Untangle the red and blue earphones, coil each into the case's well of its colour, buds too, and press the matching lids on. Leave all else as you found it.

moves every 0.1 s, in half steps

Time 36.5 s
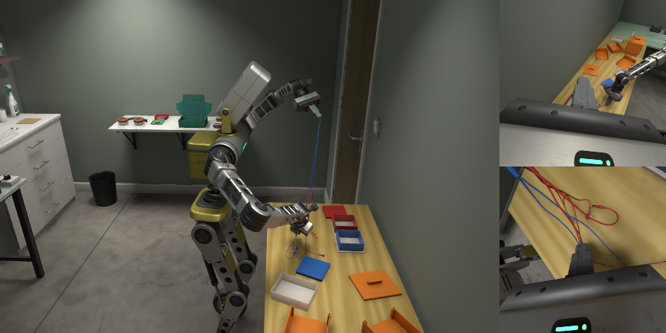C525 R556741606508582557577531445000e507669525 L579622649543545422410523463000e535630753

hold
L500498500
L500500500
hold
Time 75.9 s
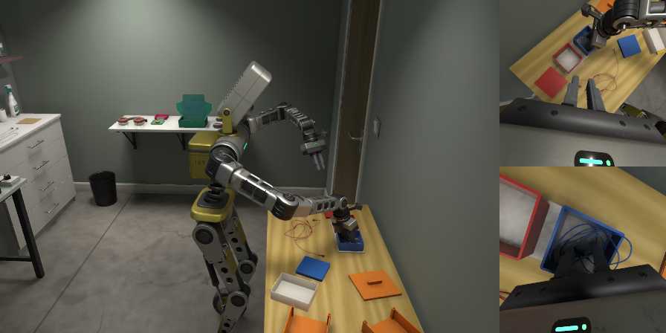C525 R611746596533594506554486417032e534677554 L584684648529582451414500449016e548643744

hold
hold
hold
hold
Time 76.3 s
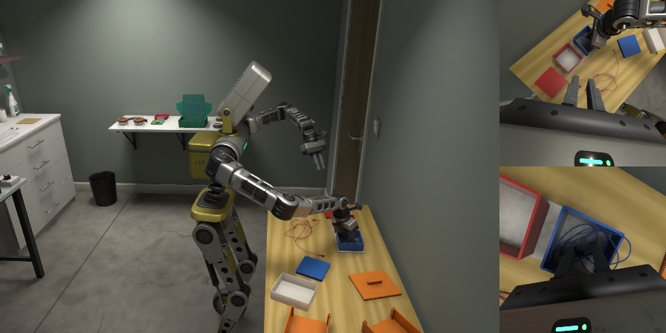C525 R611746596533594506554486417032e534677554 L584684648529582451414500449016e548643744

hold
hold
hold
hold
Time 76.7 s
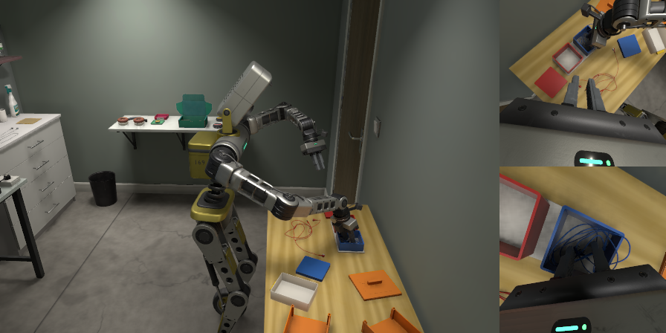C525 R611746596533594506554486417032e534677554 L584684648529582451414500449016e548643744

hold
hold
hold
hold
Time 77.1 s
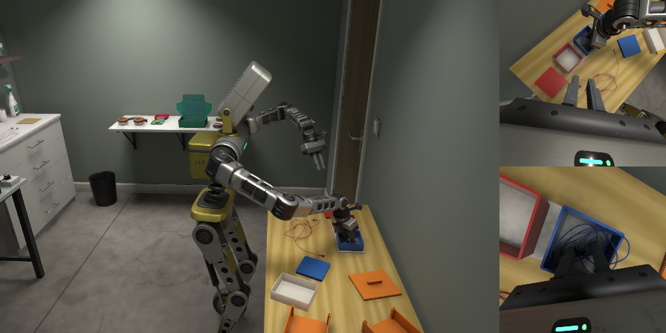C525 R611746596533594506554486417032e534677554 L584684648529582451414500449016e548643744

hold
hold
hold
hold
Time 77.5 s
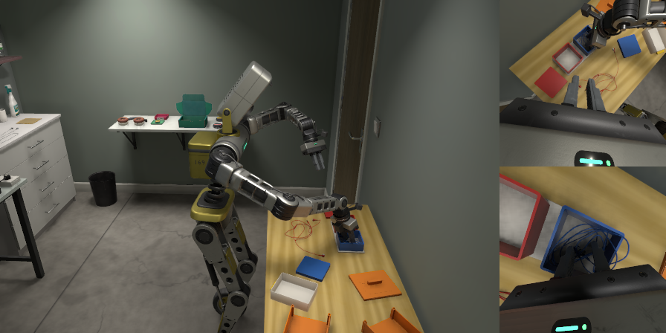C525 R611746596533594506554486417032e534677554 L584684648529582451414500449016e548643744

hold
hold
hold
hold
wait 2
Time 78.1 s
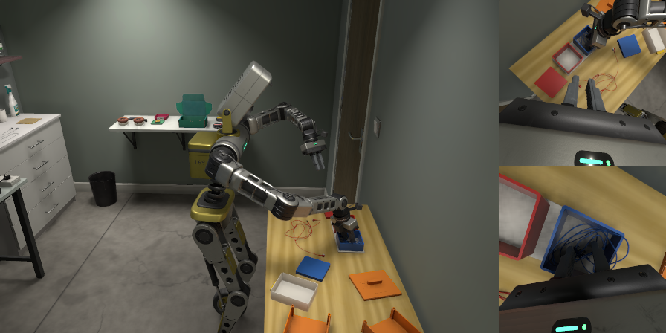C525 R611746596533594506554486417032e534677554 L584684648529582451414500449016e548643744

hold
hold
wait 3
R500496500500502500500
R498490499
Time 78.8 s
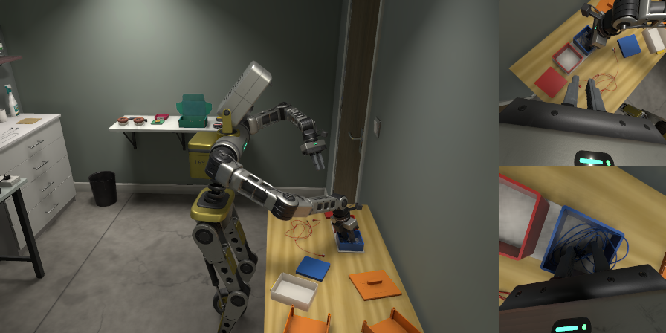C525 R611746596533594506553486417032e534677554 L584684648529582451414500449016e548643744

R494476499500504500500
R492462498500508500500
R490450497500510500500
R488448497500510500500
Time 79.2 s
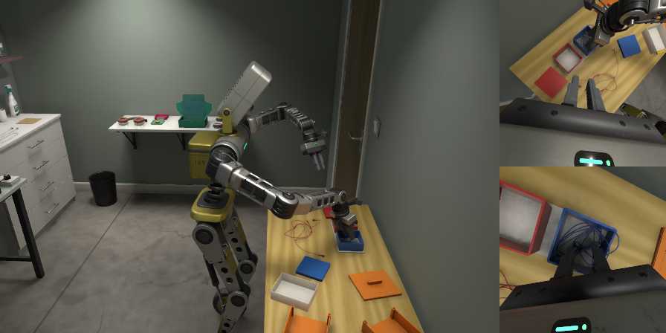C525 R609739595534594504549486414032e534673551 L584684648529582451414500449016e548643744

R488448497500510500500
R489450496500510500500
R490456497499508502500
R492470498499506502500
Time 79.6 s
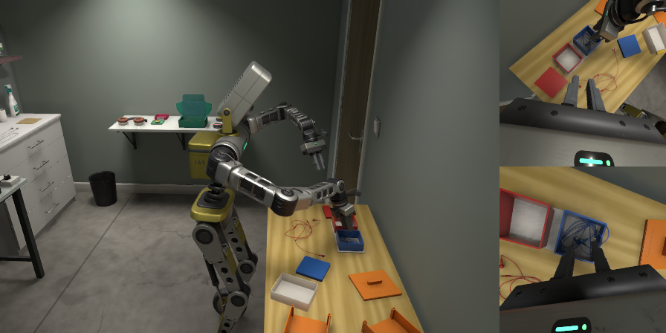C525 R607728595534594501543486411032e534668548 L584684648529582451414500449016e548643744

R497484501
hold
hold
R500500500
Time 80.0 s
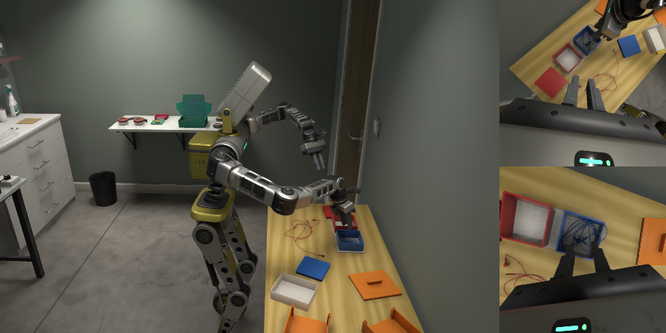C525 R606726595534594501542486410032e534667547 L584684648529582451414500449016e548643744

hold
R501500498502502501503 L498504499502500501500
R503502495502506501500 L497510498503498502500
R506506490502510504500 L492524498507498504500
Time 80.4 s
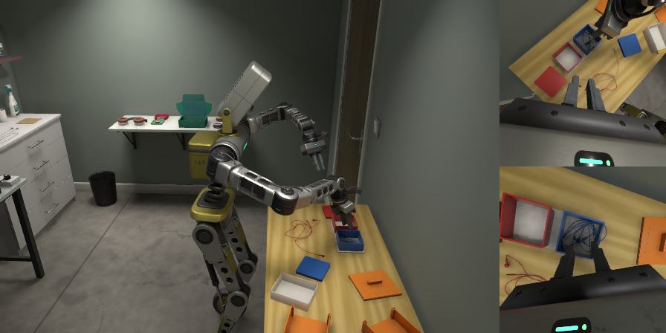C525 R607726594533594501541487410032e534668547 L584685647529582451414500449016e549643743

R511508486504514505500 L488540497509496508500
R514510480506520506500 L482558494514494511500
R517514475505526508500 L477574491520494514500
R519514472504528509500 L473588491525492517500
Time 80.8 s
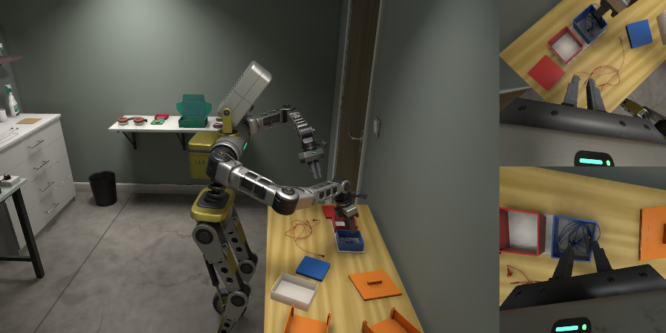C525 R610728590529596500527491404035e535668549 L580697646524589462416499446016e553645738

R521514473507526509500 L471596490527490521500
R518512473507524509500 L467602490527490521500e535522437
R516512477505522508500 L467602490528492519500
R513508482504518505500 L468596491527492518500
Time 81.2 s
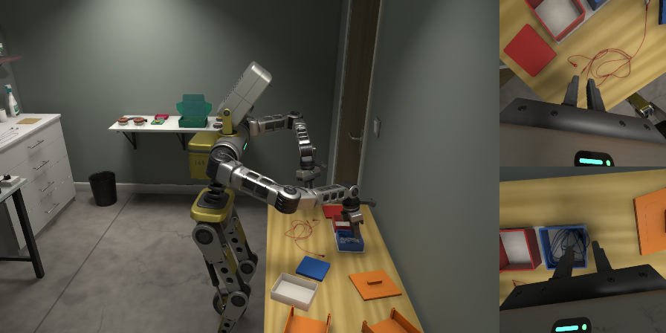C525 R613731584522598499509497400035e537669553 L573719644512598483420499440016e560651724

R509504489503512502500 L471590490522492518500
R504506493502506501500 L475578492518494513500
R502512497 L480562495513496510500
R500520500 L487544495509496505500
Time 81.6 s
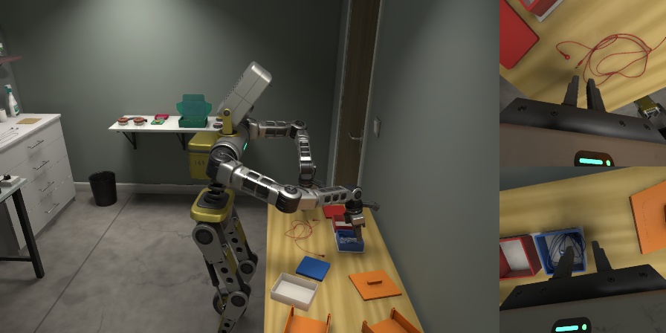C525 R615733583521598500503499400035e537670555 L567736642502600497423499436016e563659713

R500528500 L492528498505498503500
R500530500 L497514498503500502500
R500524500 L500506500
R500514500
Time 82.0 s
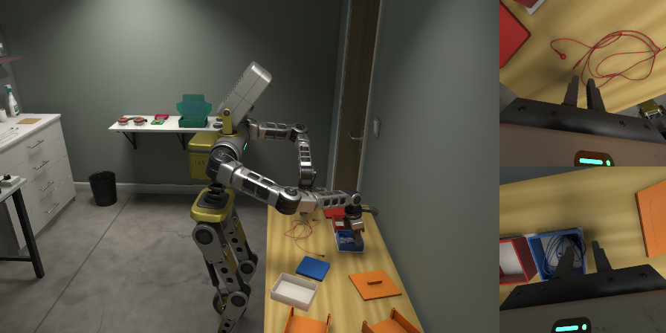C525 R615738583521598499503499400035e537673556 L566740642500600500424500435016e564662710

R500506500
hold
hold
R500500500500502500466
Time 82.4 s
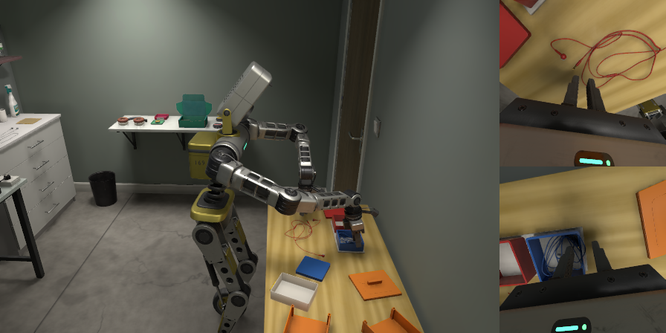C525 R615739583521598499503499400035e537673556 L566740642500600500424500435016e564662710

hold
hold
hold
R500498507
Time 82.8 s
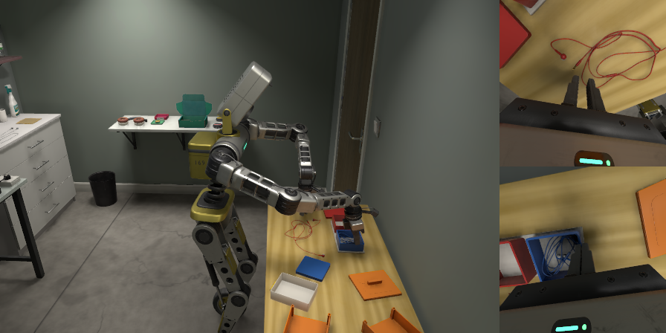C525 R615739583521598499502499400000e537673556 L566740642500600500424500435016e564662710

R499494518
R501498531
R501506538
R501518533
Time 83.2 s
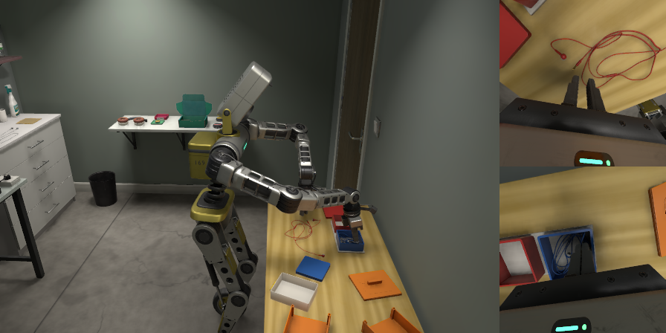C525 R615740589521598499502499400000e539673559 L566740642500600500424500435016e564662710

R500530519
R500532507
R500526500
R500516500500498500514
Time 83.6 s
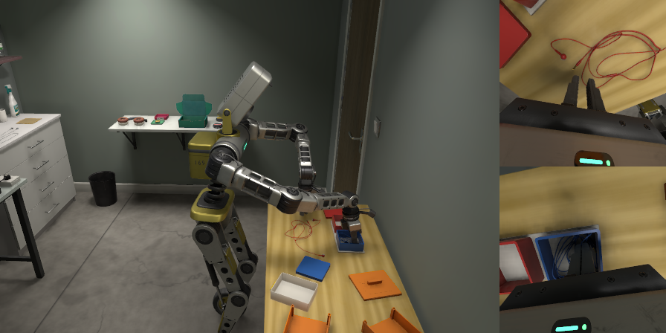C525 R615746591521598499503499400006e539676563 L566740642500600500424500435016e564662710

R500508500
R500502500
hold
R500496500
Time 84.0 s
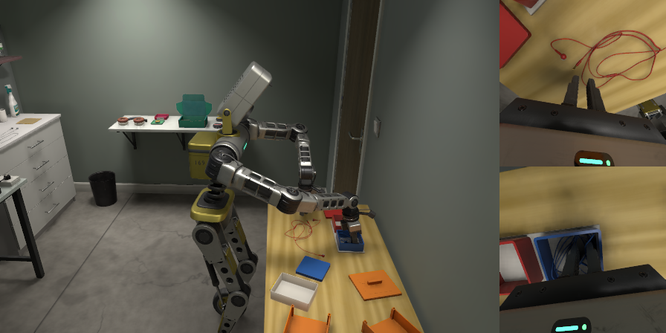C525 R615746591521598499503499400014e539676563 L566740642500600500424500435016e564662710

R500490500
R500478500
R500464500
R500452500
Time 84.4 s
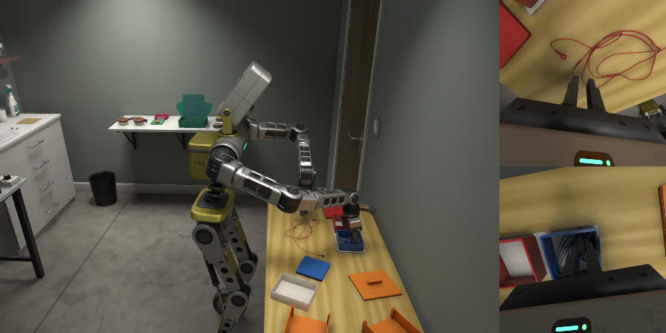C525 R615740591521598499503499400014e539674562 L566740642500600500424500435016e564662710

R500442500
R501442498
R500446500
R500458500
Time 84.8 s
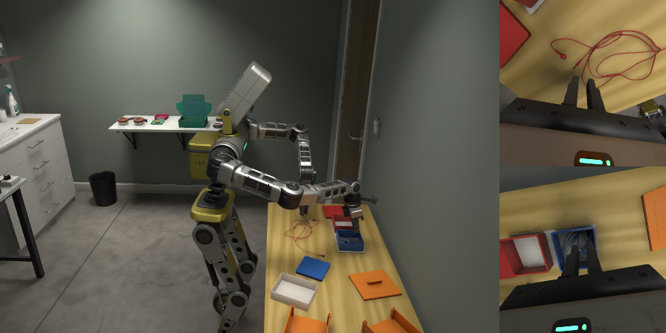C525 R615729591521598499503499400014e540668558 L566740642500600500424500435016e564662710

R500474500
R500486500
hold
hold
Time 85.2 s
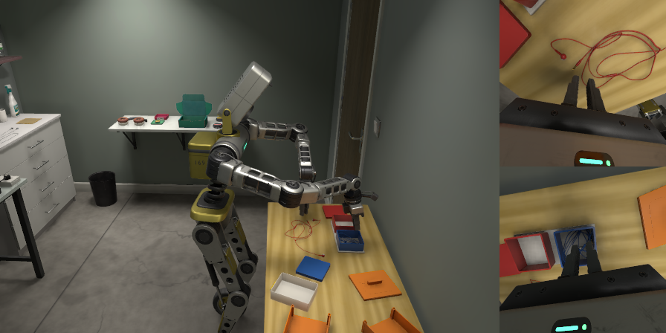C525 R615725591521598499503499400014e540667558 L566740642500600500424500435016e564662710

hold
hold
hold
hold
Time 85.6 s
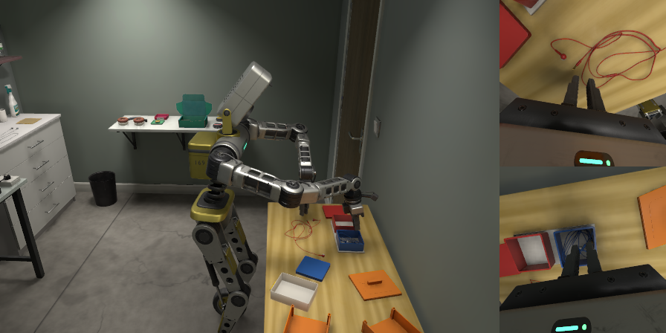C525 R615726591521598499503499400014e540667558 L566740642500600500424500435016e564662710

hold
hold
hold
hold
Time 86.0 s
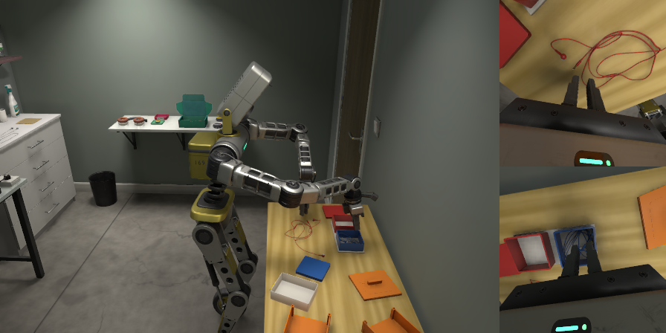C525 R615726591521598499503499400014e540667558 L566740642500600500424500435016e564662710

hold
R500492500503502499500 L497516501500500500497e499502497
R500482500506504497500 L496532502500500500497e499510495
R498468499510506494500 L498544503
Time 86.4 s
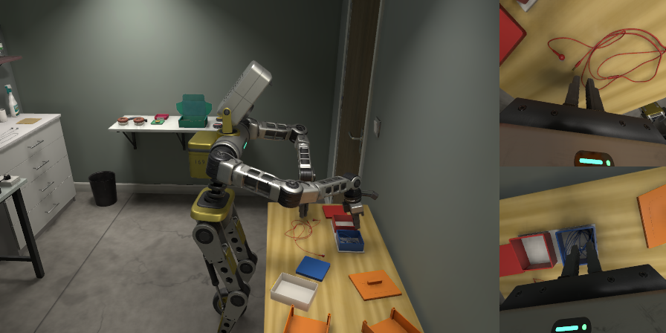C525 R615723591522597502501502400014e539666557 L566744642500600500424500435013e564663709

R496452500516508493500 L498548503
R495432501522510490500 L498536503
R494420499527512486500 L499520502500500500487
R492414498530514485500 L500508500
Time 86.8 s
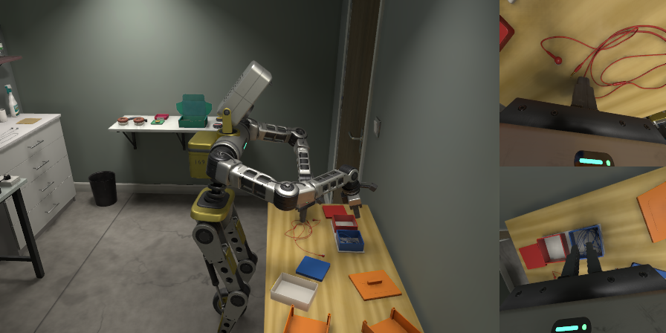C525 R613708591532593516494519402014e535663547 L566751643500600500424500435000e563667709

R490412497531514486500
R482416494531514486500 L500498500
R471422485531514486500 L500492500
R458430477531514486500 L500478500
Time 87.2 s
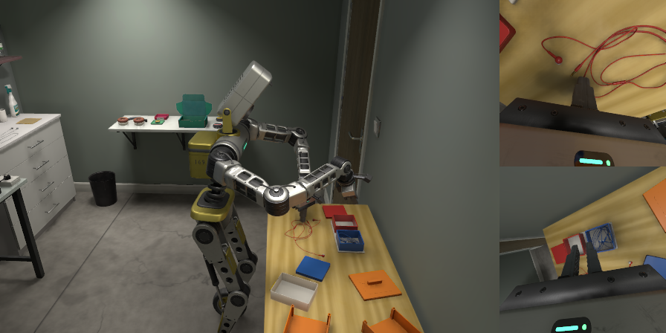C525 R609690589544583533487542410014e526661536 L566750643500600500424500435000e563667709

R446436470531512486540 L500462500498500499500
R435442464531512486540 L501448498497502498500
R431450459529512487540 L503438499495502497500
R440458464525512489540 L503424499491504495500e500456528
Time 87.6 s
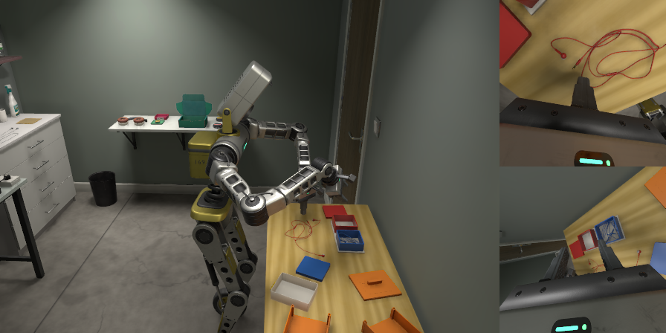C525 R595678581556569545485562423072e507661522 L566738643502600497423499436000e563662712

R452466472519508491540 L504414500489506496500e497452533
R466478482513504494523 L505404499487508495500e494448534
R481488489513508501500 L506400497486510492500
R491496495530530520500 L506398497483510490500
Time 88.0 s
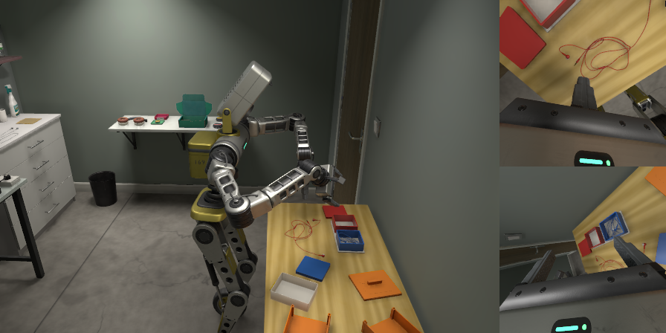C525 R588673577561562549480572433110e495660517 L567716642507599486419498442000e562651720

R498498499550552541500 L506396497480510491500
R500500500561562550500 L505396499480512491500
R501500498563564551500 L505396499480512491500e477462542
R501500498563566551500 L506396497480512491500e477460535
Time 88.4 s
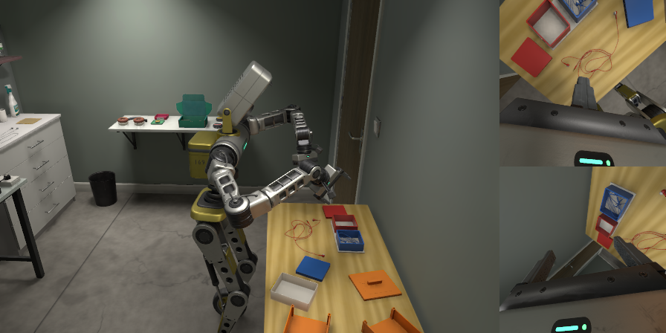C525 R588673577561563549433574488110e494660516 L568693642512595470414495449000e558642729

R500500500563566551500 L506394497479510488500
R501500503563564551500 L508396498479510488500
R500502500563564551500 L509396496479508488500
R500500500561566550500 L512396495478506487500
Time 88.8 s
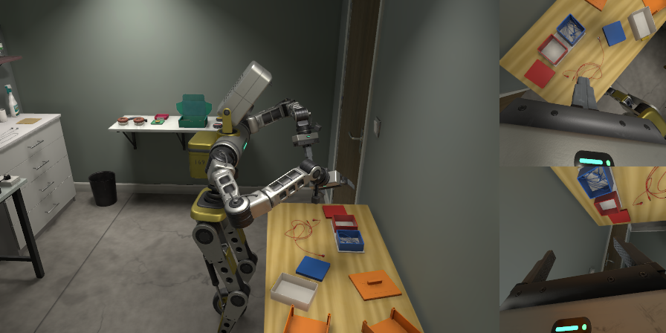C525 R588673577561563549422535552110e495660516 L570670641519587455410496456000e553636736

R500500500561566550500 L512396495478504487500
R500500500563566551500 L515396495476500486500e481476517
R500500500565566552500 L518396492475496483500
R500500500563564551500 L518396492473494482500
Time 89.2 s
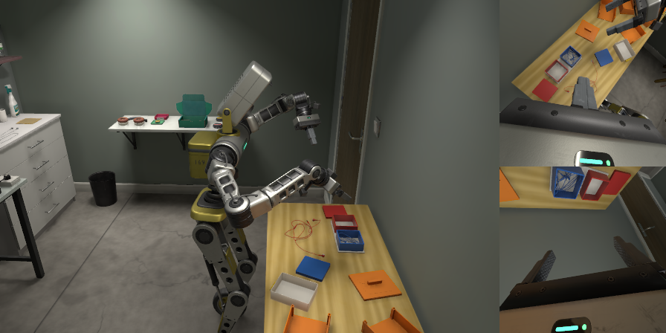C525 R588673577561563549456476586110e495660516 L573647640528575440410499456000e549632740

R500500500563564551500 L518394492473492482500
R500500500563566551500 L520396493473490482500
R500500500563566551500 L521396492473488479500e489478503
R500500500563566551500 L521396492473488479500e487474502
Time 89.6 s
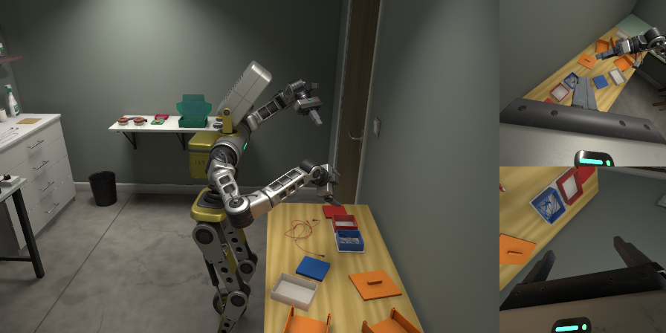C525 R588673577561563549515431571110e495660516 L578625638543556430414502449000e547628740

R500500500563566551500e497494498 L522394494472488481500
R500500500563564551500 L522394494472488481500
R500500500563564551500 L522394494472488481500
R500502500563566551500 L520396493472488481500
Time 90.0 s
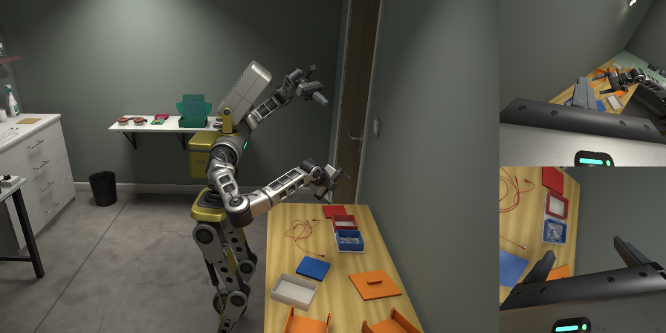C525 R588673577561563549565426514110e494659516 L582601637556534424419502441000e545623739

R500500500563566551500 L523398493473490479500
R500500500563564551500 L529404487474490480500
R500500500558560548500 L536414482476490481500e506478474
R500500500536538530500 L541426478477492484500e508482470
